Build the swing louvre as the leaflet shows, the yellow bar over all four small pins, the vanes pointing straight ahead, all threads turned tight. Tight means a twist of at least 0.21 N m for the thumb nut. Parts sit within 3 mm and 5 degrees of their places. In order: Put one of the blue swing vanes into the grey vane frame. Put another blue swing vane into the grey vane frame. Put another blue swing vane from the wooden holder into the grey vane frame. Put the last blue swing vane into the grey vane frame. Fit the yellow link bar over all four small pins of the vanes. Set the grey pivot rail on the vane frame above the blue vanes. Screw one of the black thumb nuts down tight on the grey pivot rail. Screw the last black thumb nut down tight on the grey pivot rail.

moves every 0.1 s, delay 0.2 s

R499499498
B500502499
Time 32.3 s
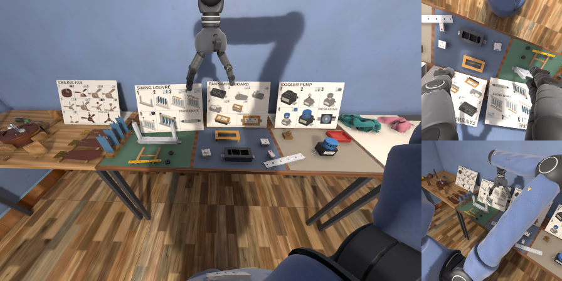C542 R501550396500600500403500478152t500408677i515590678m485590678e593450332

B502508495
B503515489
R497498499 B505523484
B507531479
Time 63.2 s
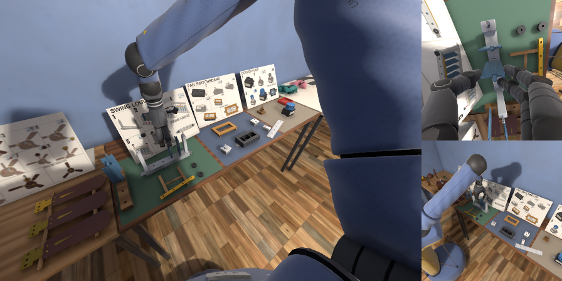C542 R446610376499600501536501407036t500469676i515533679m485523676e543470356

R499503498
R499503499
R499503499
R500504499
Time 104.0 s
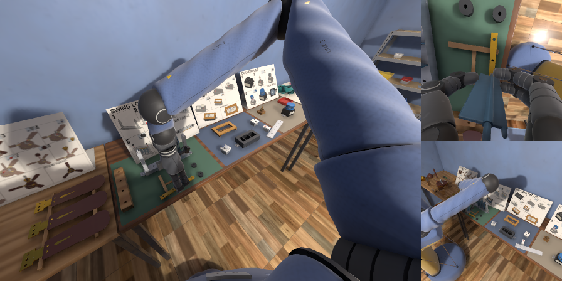C542 R464632334500600499563500423032t500464662i515511655m485526659e552497373

R492487499501500500500
R486490498
R478493497
R473495497e477498497
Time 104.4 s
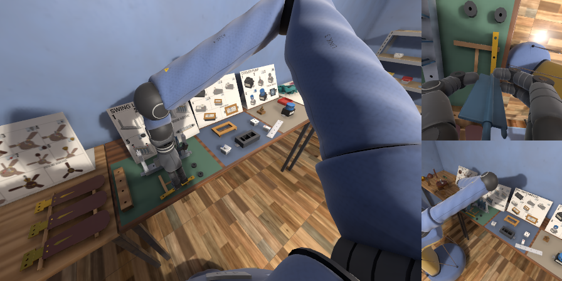C542 R462628334500600500563500423032t500463662i515511655m485526659e552494371

R471497496501500500500e473498496
R471498495
R472498492501500500500
R473499490501500500500
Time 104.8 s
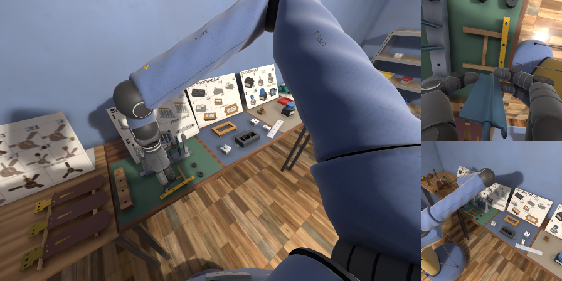C542 R451626333500600501563500423032t500463662i515511655m485526659e542492370

R474499488
R474499487501500500500
R474500485502500501500e471500493
R475501484e472500492
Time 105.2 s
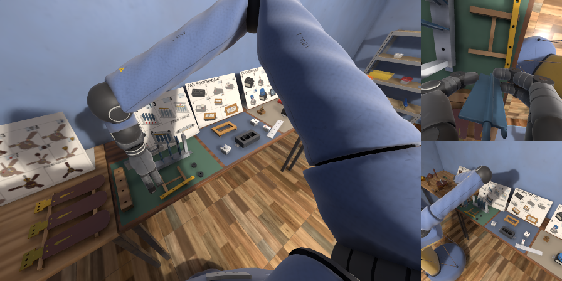C542 R440626329501600502563501423032t500463662i515511655m485526659e530493368

R475500484
R475500485501500500500
R475500485
R475500484
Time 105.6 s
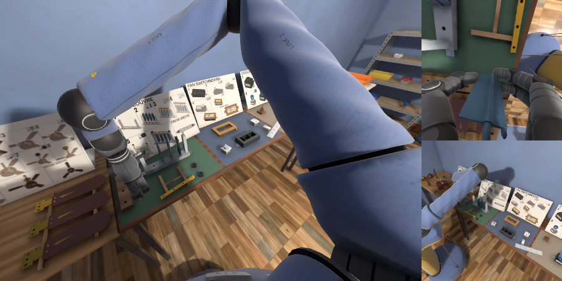C542 R430626323500600503563502423032t500463662i515511655m485526659e518493365

R477500486
R480500488501500500500
R486500491
R491500494
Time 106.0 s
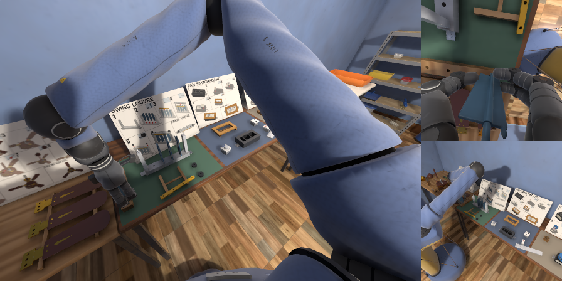C542 R420627318501600504563503423032t500463662i515511655m485526659e507494361

hold
R499499498
Re501498499
hold
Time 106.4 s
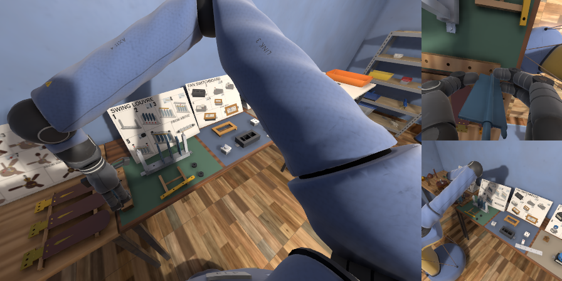C542 R417627316501600505563503423032t500463662i515511655m485526659e502494359

hold
hold
hold
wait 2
R500499499
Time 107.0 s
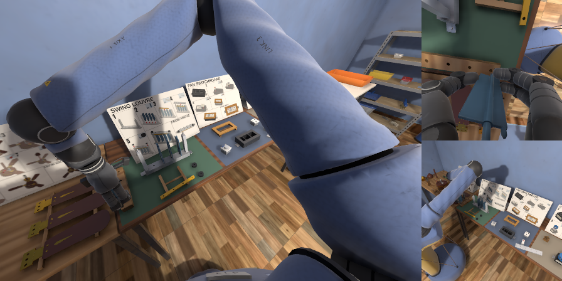C542 R417627316500600505563503423032t500463662i515511655m485526659e502493359

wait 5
R501501501
R501503502
R501504502
R500504502
R500504501
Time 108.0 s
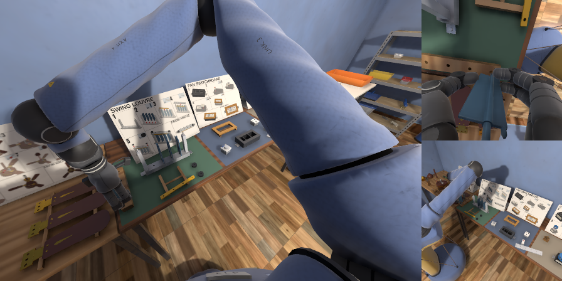C542 R417628316500600505563503423032t500463662i515511655m485526659e502494359

R500503500
hold
hold
hold
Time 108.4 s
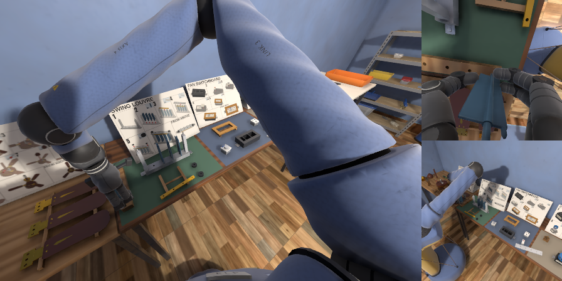C542 R417629317500600505563503423032t500463662i515511655m485526659e502495360

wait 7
R499500498
hold
R499501498
R499501499
R500502499
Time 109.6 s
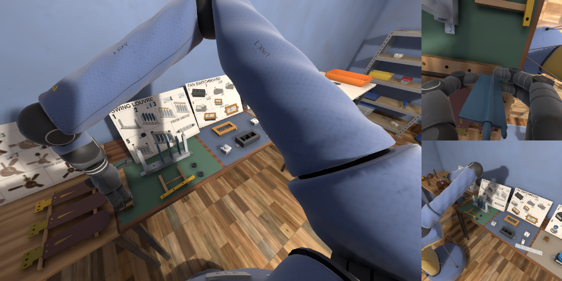C542 R417630317500600505563503423032t500463662i515511655m485526659e502495360

R500503499
hold
hold
hold
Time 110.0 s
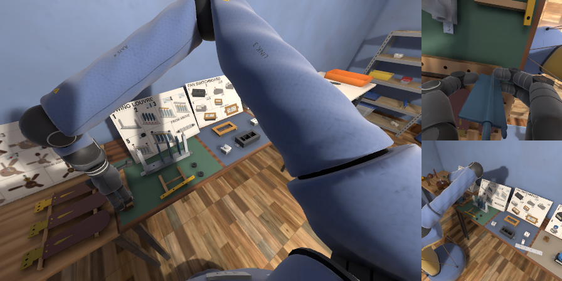C542 R417631317501600505563503423032t500463662i515511655m485526659e501496360

R500502499
R500506499
R500508499
R499507499
hold
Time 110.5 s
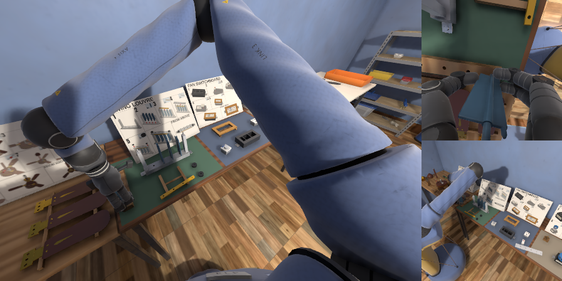C542 R417632317500600505563503423032t500463662i515511655m485526659e501497360

R500500499
hold
hold
hold
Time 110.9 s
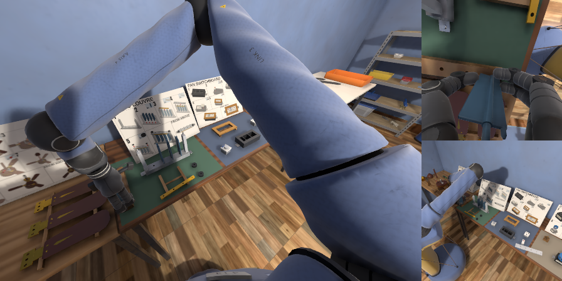C542 R417634317500600505563503423032t500463662i515511655m485526659e500499360

Rt500506498m500491496
Rt500500499m500499500
Rt500499502i500502500m500501500
Rt500497505i500503500m500502500
Rt500497507i500505500m500503500
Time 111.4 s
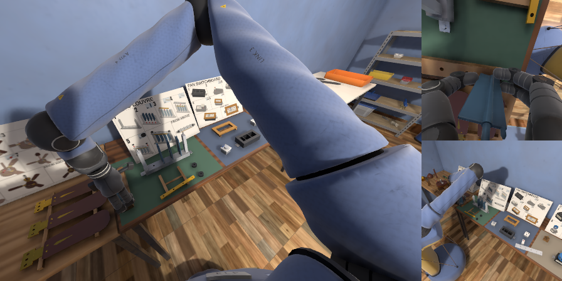C542 R417634317500600505563503423034t500463662i515511655m485527659e500499361

Rt500494510i500513502m500510506
Rt500490510i500523516m500511513
Rt500493507i500526519
hold
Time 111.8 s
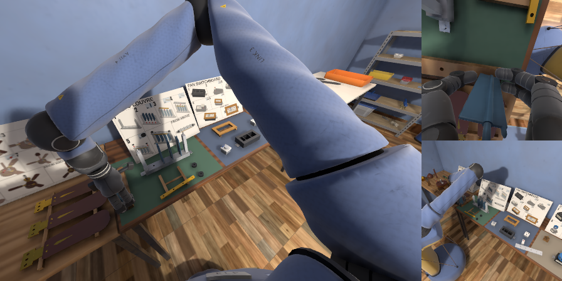C542 R417634317500600505563503423043t500458669i515517656m485531661e500499361

Rt500502499i500510506m500505505
Rt500503497i500504501
Rt500502497
Rt500502498i500501500
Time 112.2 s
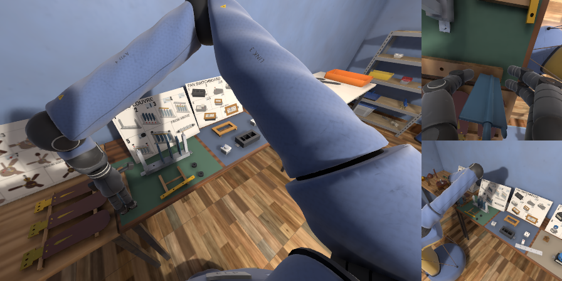C542 R417634317500600505563503423068t500451677i515543675m485541673e500499361

Rt500501499
hold
hold
R500491499
R500482500
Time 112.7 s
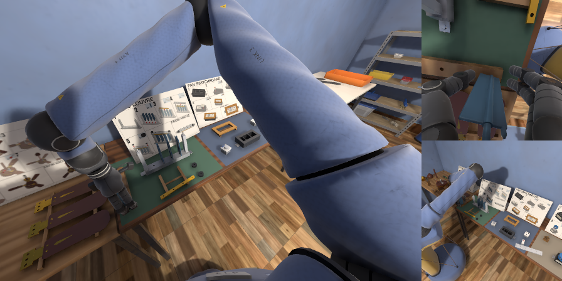C542 R417634317500600505563503423067t500455673i515545675m485545675e500499361

R499474500
R498471500499501500500e511483497
R497468501498502500500e513483497
R496468502497502500500e514486499
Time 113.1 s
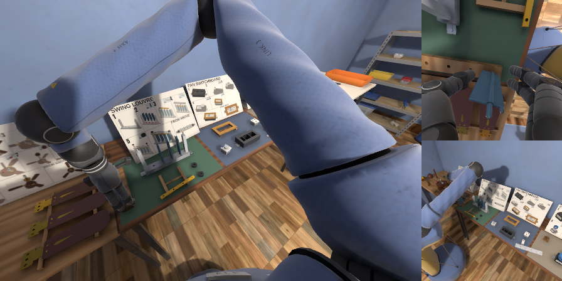C542 R417627317500600505563503423067t500455673i515545675m485545675e502495360

R496474502497501500500e512490500
R497482501
R498491499499500500500
hold
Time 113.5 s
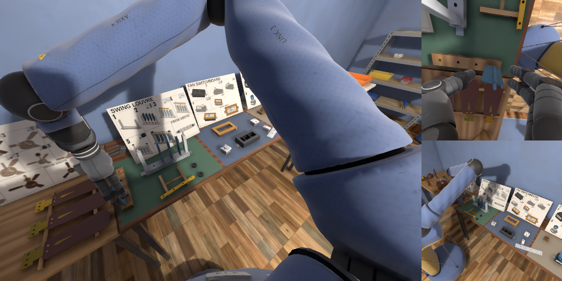C542 R415615318500600501561501421067t500454673i515545675m485545675e508489359

hold
Rt500499500
Rt500493503i500506502m500507502
Rt500478506i500516504m500521505
Rt500466505i500530505m500536504
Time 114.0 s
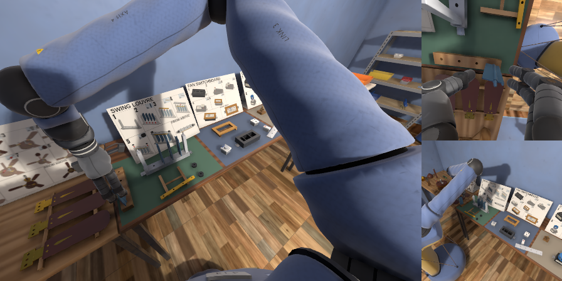C542 R415614318500600500561500421068t500454673i515545675m485545675e508488358

Rt500463500i500539501m500535501
Rt500475498m500521499
Rt500489498i500516497m500512497
Rt500496499
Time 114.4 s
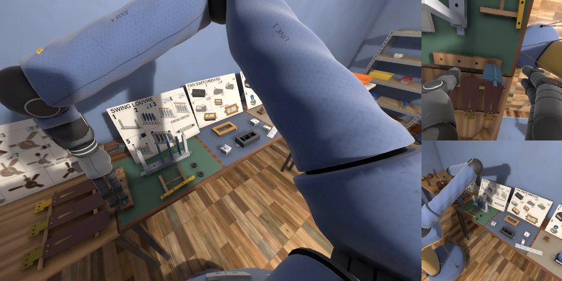C542 R415614318500600500561500421144t500415678i515581680m485582680e508488358

Rt500497499m500504499
Rt500503499i500496500m500496500
R500501499t500512500i500487500m500487500
R500504499t500512500m500488500
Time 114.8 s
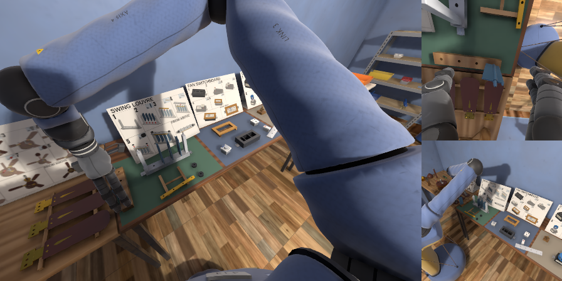C542 R415614318500600500561500421152t500408677i515590678m485590678e508488358

R499504499500499500500t500511500i500489500m500489500
R499503499t500508500i500489500m500489500
Rt500506500i500488500m500489500
Rt500506500i500489500m500489500
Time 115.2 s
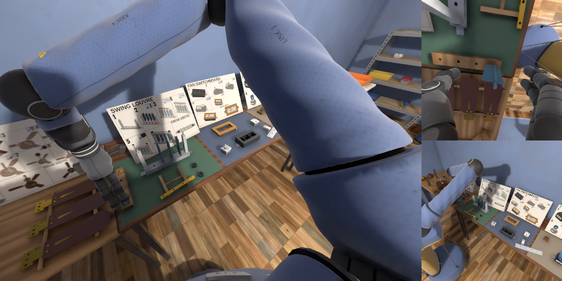C542 R415615318500600500562500422130t500422677i515575678m485575678e508489359

Rt500506500i500489500m500489500
Rt500507500i500488500m500489500
Rt500508500i500488500m500489500
Rt500509500i500488500m500488500
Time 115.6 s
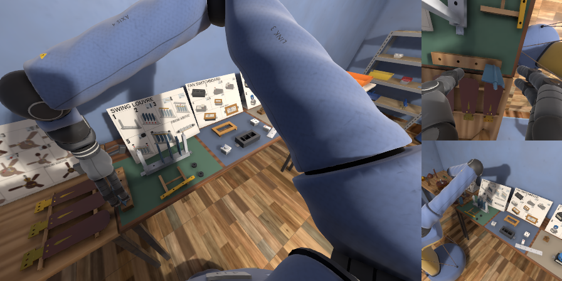C542 R415616318500600500562500422108t500430677i515561678m485561678e508489359

Rt500509500i500488500m500488500
Rt500509500i500490500m500489500
Rt500509500i500495500m500495500
Rt500509500i500497500m500496500
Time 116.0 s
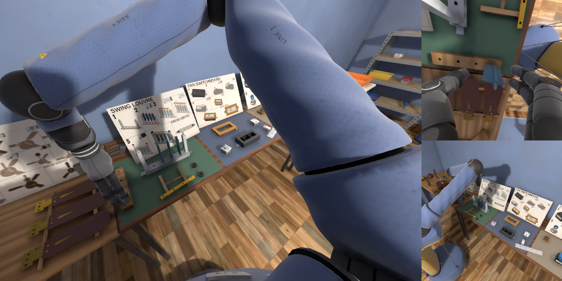C542 R415616318500600500562500422083t500441677i515547678m485547678e508489359

Rt500510500i500498500
Rt500500499i500498500
Rt500506499i500493499m500494499
Ri500499500m500499500
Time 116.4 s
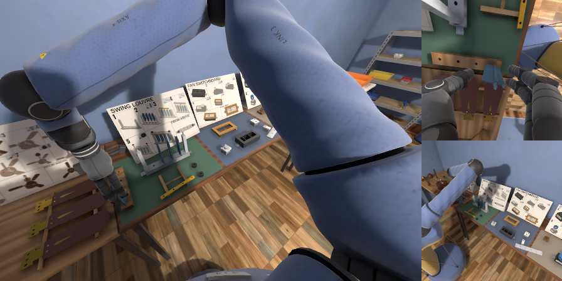C542 R415616318500600500562500422068t500452677i515542678m485542678e508489359

Rt500506499i500497499m500497499
Rt500503500i500503500m500503500
R500500499
hold
hold
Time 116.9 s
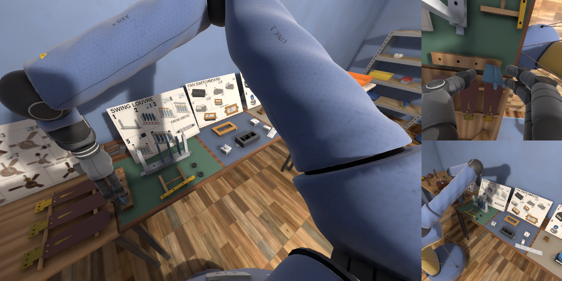C542 R415616318500600500562500422060t500456676i515539678m485539678e508489359

R499499499
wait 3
Rt500508500i500492500m500492500
Rt500511500i500488500m500488500
Rt500511500i500488500m500488500
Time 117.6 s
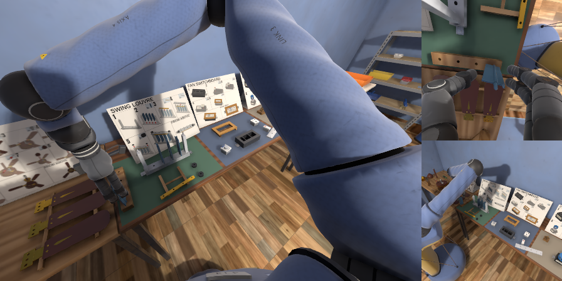C542 R415616318500600500562500422061t500457676i515541678m485541678e508489359

Rt500502500i500499500m500499500
Rt500508498i500496499m500495499
Rt500515495i500491497m500488496
Rt500519494i500486496m500484495
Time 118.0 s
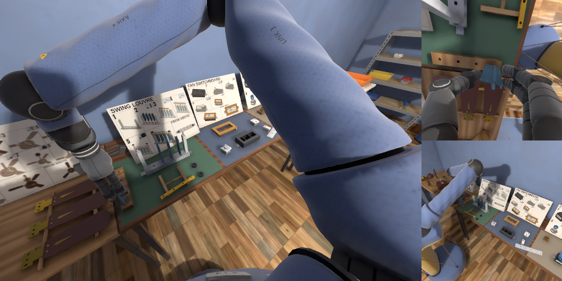C542 R415616318500600500562500422043t500466676i515531678m485534678e508489359

Rt500516495i500490497m500483495
Rt500515496i500493499m500479495
Rt500513497i500497500
Rt500511497i500500501m500482496
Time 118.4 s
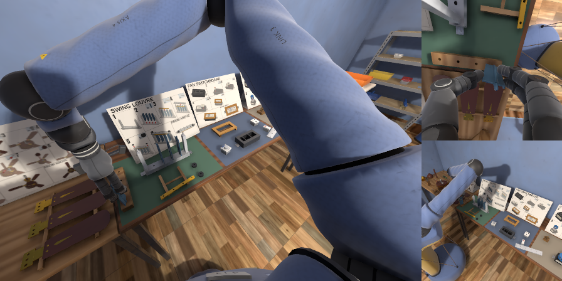C542 R415616318500600500562500422032t500472675i515519674m485535678e508489359

Rt500509498i500502501m500483497
Rt500508498i500504501m500485497
R500495499t500505498i500505501m500487497
R500488499t500505498m500488497
R500479499t500504499i500503501
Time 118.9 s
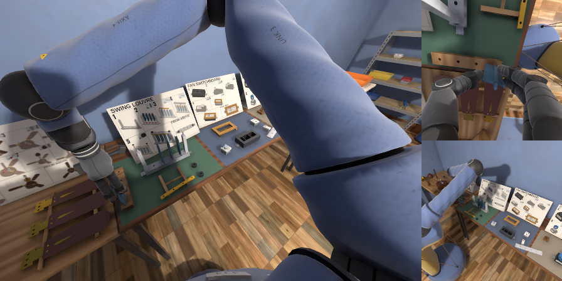C542 R415616318500600500562500422033t500471676i515520675m485535679e508489359

R500473499500499500500t500506499m500486497
R500464499t500508498i500499500m500485497
R499453499500498499500t500509498e513472487
R499446499t500510498e514467483
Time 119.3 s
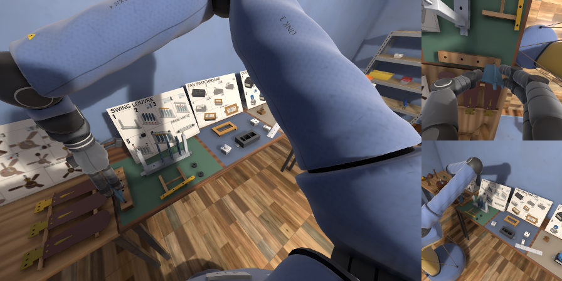C542 R415607318499600500563500422036t500470676i515523676m485534678e510485357

R499444499500498500500e514469483
R501445503500498500500t500509498m500488497e517472484
R502447509500498500500t500507498i500501500e518473484
R505458520500498499500m500489497e519477486
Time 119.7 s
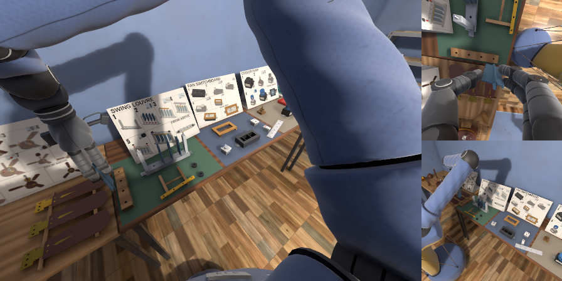C542 R415584318499600500565501424035t500470677i515522676m485534679e517472351

R511473536500498499500t500506499i500502501m500489498e523475485
R514487548500498500500e524482491
R516495552500498500500e522493500
R516499552501498500500t500506498m500490498
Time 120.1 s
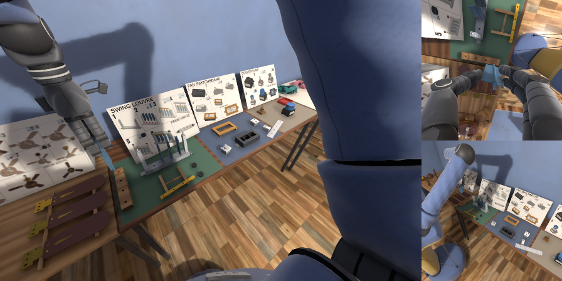C542 R419569330500600500567500426036t500470677i515523676m485534679e525461345

R515500552501498500500t500505498i500501500
R515505548501498500500m500491498
R514516544501498500500m500490498
R510530533501498500500t500506498m500489497e503516515
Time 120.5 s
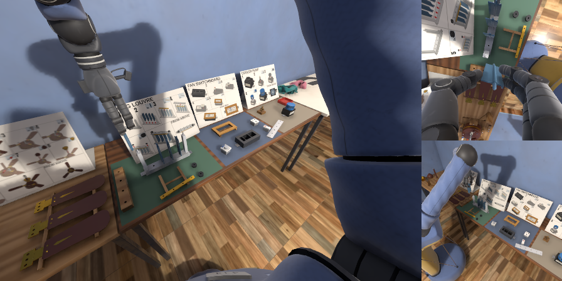C542 R425569352499600500569500428037t500469677i515524677m485534679e534459346

R504544518501498500500t500507498i500499500m500488497
R500553505501498500500t500508498
R499555499501498500500t500509498i500498499m500487497
R499551497501498500500
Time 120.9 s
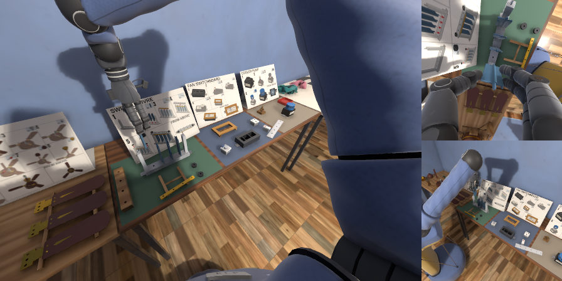C542 R429584365499600500572500430037t500469676i515524677m485533678e536466352

R500546497501498500500e494533521
R500536498e496528517
R500524499
R499511498
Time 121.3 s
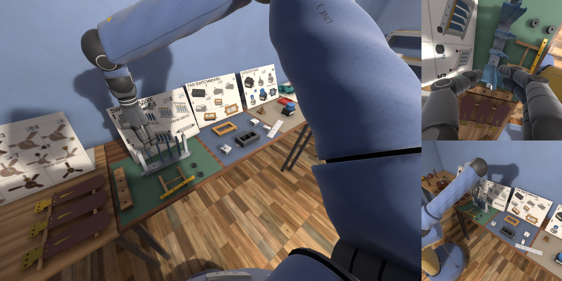C542 R429605364500600500574500432036t500470676i515523676m485533678e533479361

R499504498t500507498m500488497
hold
hold
hold
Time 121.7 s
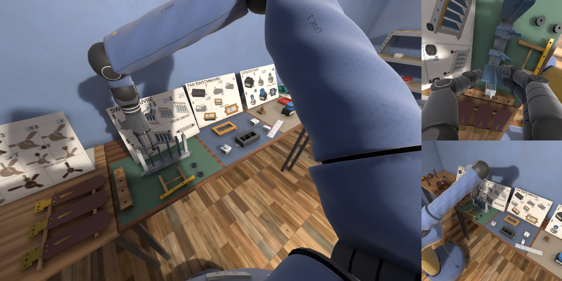C542 R429610364500600500574500432036t500470676i515523676m485533678e532483363

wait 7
R500501498
R500503498
R499504498
R499503498
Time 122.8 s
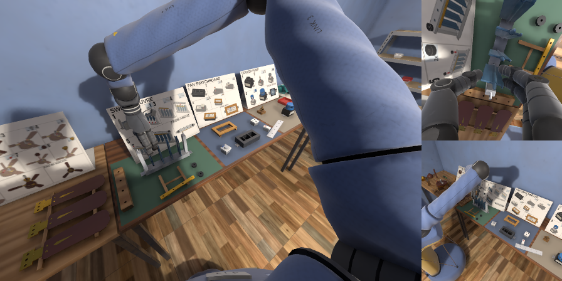C542 R429610364500600500574501432036t500469676i515523676m485533678e532483363

R499504498
R500504499
hold
hold
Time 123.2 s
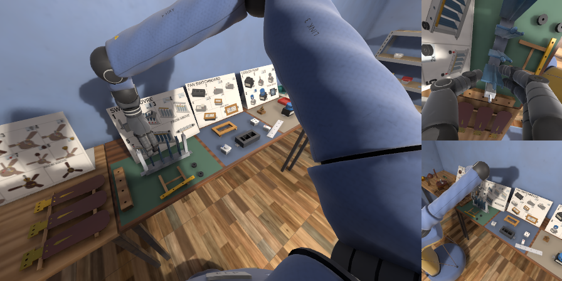C542 R429612364500600500574501432036t500469676i515523676m485533678e532485364

hold
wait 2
R498499498
hold
hold
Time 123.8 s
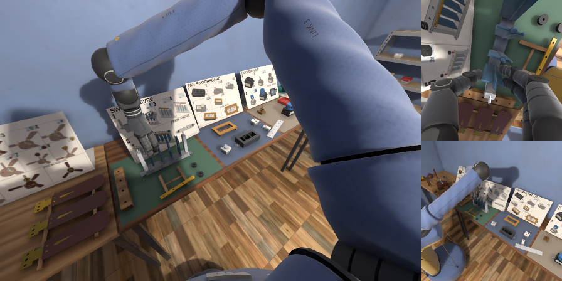C542 R429613364500600500574501432036t500469676i515523676m485533678e532485364

hold
R500501498501500501500
R500504498
R500507498
R500508499
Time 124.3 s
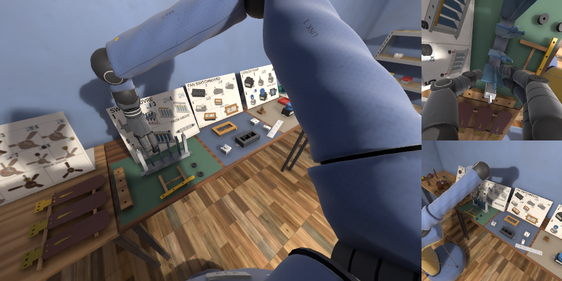C542 R429613364499600501574501432036t500469676i515523676m485533678e532485364

hold
hold
hold
R499500499
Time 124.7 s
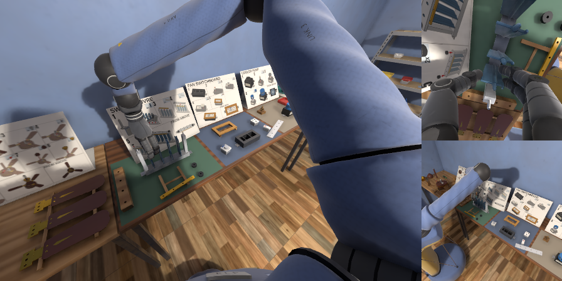C542 R429616364499600501573502432036t500470676i515523676m485533678e532487365

Ri500500501m500487497
Rt500499502i500509504m500497501
Rt500476507i500531508m500516505
Rt500457505i500543506m500536505
Rt500447498i500553499m500549500
Ri500535496m500540495
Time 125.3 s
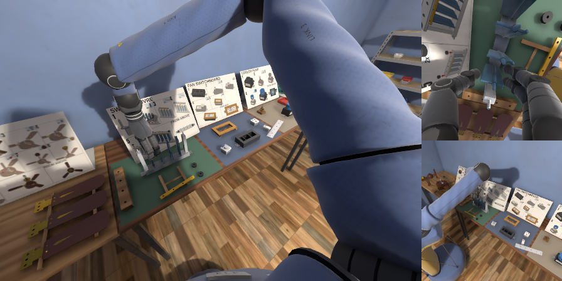C542 R429616364499600501574502432062t500457682i515541683m485541682e532487365

Ri500522495m500525494
Rt500492497i500512496
Rt500496499
Rt500497499
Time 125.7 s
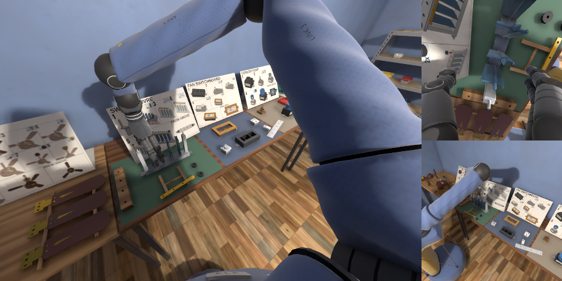C542 R429616364499600501574502432152t500412678i515585680m485588679e531487365

R499497499t500504500i500496500m500496500
R499488498t500512500i500488500m500488500
R500476498i500488500
R501464498t500510499i500489499m500490499e507479489
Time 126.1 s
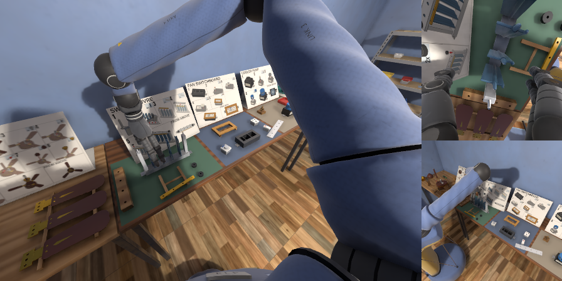C542 R429615364499600501574502432152t500412677i515587678m485587679e532487365

R503459496t500507499i500489499m500490499
R511465488500501500500t500506500i500489500m500489500
R520477481500503499500t500506500i500488500m500488500
R527489477500504499500t500507500i500487500m500488500
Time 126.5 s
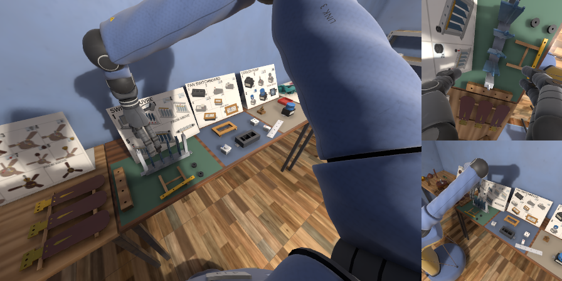C542 R430601363498600502573502432124t500425677i515571678m485572678e535479361

R528497474499503499500t500507500i500488500m500488500
R529501473499503499500t500508500i500488500m500488500e523498502
R529502473499503499500t500508500i500488499m500488500e522498501
R528502473499503499500t500509500i500488494m500488496e522500501
